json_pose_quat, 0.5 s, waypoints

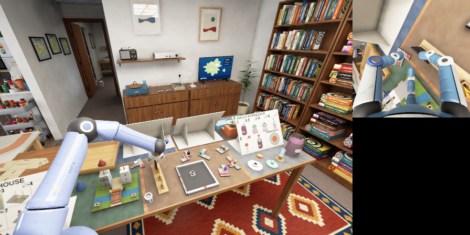R 527 -351 144, 64 4 -77, -77 -4 -64, 38, tips 0 -27 147, 23 14 146, -23 13 147. Base. Camera -205 -280 801, 84 -26 -47, -30 -95 -2
{"arm": {"position": [0.527, -0.351, 0.144], "rotation": [0.246, -0.683, 0.648, -0.232], "gripper": 0.038, "thumb": [0.000, -0.027, 0.147], "index": [0.023, 0.014, 0.146], "middle": [-0.023, 0.013, 0.147]}, "base": [0.000, 0.000, 0.000]}

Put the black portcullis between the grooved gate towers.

{"arm": {"position": [0.542, -0.357, 0.096], "rotation": [0.242, -0.687, 0.643, -0.237], "middle": [-0.023, 0.014, 0.146]}}
